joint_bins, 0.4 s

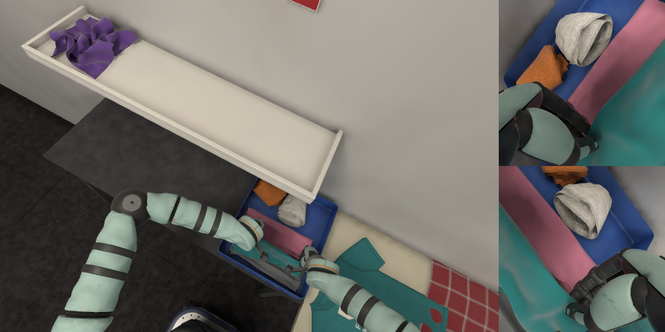R joints 111 54 -114 108 88 -56 94, 512 -138 880, -25 -2 -97, 96 9 -25, 0, tips 12 36 103, 17 47 105, 4 45 104. L joints 93 43 -86 100 89 -82 101, 513 47 880, -24 3 -97, -96 11 25, 0, tips 13 -36 103, 16 -47 105, 3 -46 104. Torso joints 216. Base. Camera 289 59 1776, 45 11 -89, 45 -89 12

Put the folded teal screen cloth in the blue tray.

127 124 124 121 128 134 124 0 128 128 128 128 128 128 128 128 128 125 125 128 122 126 131 123 0 128 128 128 128 128 128 128 128 128 128 128 128 128
